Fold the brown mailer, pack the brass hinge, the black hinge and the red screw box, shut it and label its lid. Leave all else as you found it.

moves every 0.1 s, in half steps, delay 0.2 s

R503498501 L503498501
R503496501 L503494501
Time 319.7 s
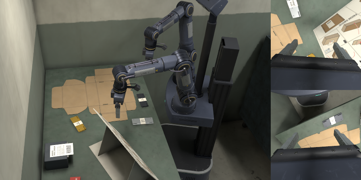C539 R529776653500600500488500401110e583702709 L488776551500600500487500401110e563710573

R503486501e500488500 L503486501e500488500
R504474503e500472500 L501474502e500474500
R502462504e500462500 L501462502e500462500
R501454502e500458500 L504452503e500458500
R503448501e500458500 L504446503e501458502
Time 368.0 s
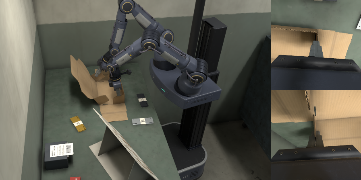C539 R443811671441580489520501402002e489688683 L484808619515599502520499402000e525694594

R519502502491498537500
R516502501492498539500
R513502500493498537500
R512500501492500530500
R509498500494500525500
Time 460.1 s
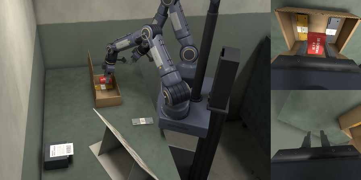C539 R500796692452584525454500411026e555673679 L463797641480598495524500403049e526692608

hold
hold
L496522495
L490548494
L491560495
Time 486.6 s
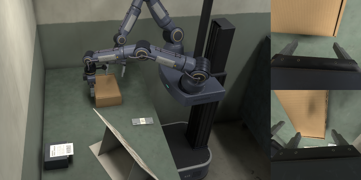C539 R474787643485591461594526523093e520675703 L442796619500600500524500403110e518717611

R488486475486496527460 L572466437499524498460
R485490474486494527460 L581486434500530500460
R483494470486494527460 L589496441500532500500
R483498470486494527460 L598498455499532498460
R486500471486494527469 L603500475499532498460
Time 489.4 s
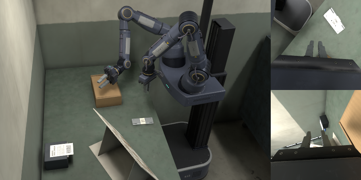C539 R454784612440514421521598501030e491711702 L526788606500600500436500423013e568666588

hold
B502503502
B509511508
B518523515
L498500492500500500500 B525533522
L501500493 B531541527
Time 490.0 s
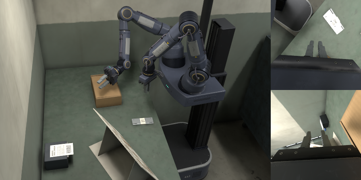C539 R454784607441513420521598501030e488711694 L525788602500600499437500422013e567666582

B534545529
B535546529
B531541527
B526535523
B519526517
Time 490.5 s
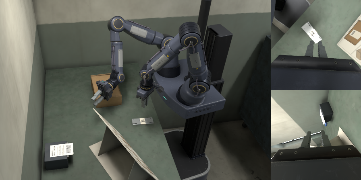C539 R450784564450514415521598503030e475711655 L522788567500600500445500416013e566666552

B509513509
hold
hold
hold
hold
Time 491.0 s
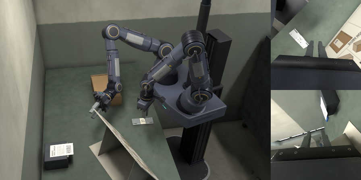C539 R451784547453514413521598504030e472711642 L522788553500600500449500414013e567666542

hold
hold
hold
R488522475
R475544448
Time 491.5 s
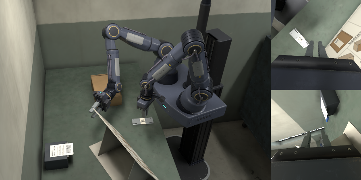C539 R451784548453514413521598504030e472711642 L522788553500600500449500414013e567666542

R470554439
R470552439
R470550439
R470546437
R466540434
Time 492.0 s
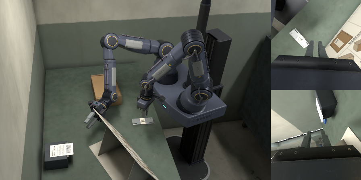C539 R443796534453513413521598504030e470727630 L522788553500600499449500414013e567666543

R468530438501500502500
R482516462
hold
R501498502
hold
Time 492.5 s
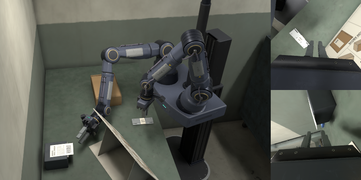C539 R436805519453513413520598504030e472737620 L522788553500600500449500414013e567666543

R496500495
R477502471e505524487
R460504450
R462502454
R476498469
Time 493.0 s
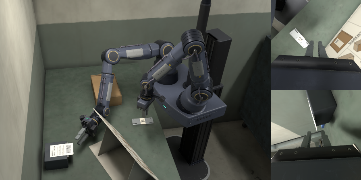C539 R432805515453513413520598504030e473741617 L522788553500600499449500414013e567666543

R489498487500502500500
hold
hold
R503498501500500500470
hold
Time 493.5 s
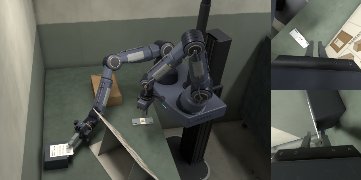C539 R428806509453513413520598504030e475744614 L522788553500600500449500414013e567666543

hold
hold
hold
hold
R501500502
hold
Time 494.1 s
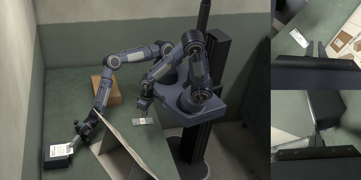C539 R428806509453513413520598504000e475744614 L522788553500600500449500414013e567666543

hold
R501490502
R501476502
R497444504498500501500
R498422510
R504422531
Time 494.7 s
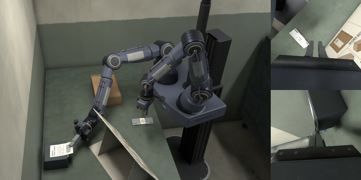C539 R428802509453514413520598504000e475739615 L522788553500600500449500414013e567666543

R512440552
R520464570e486450558
R529484579
R531494583
R531498583
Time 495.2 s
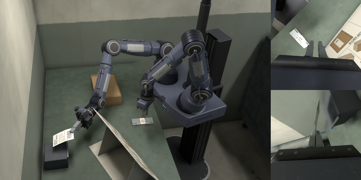C539 R430787522452513413520598504000e472722628 L522788553500600500449500414013e567666543

R530500585
R531500583
R531498583500498500500
R531498583
R532500585498498501500e499488563
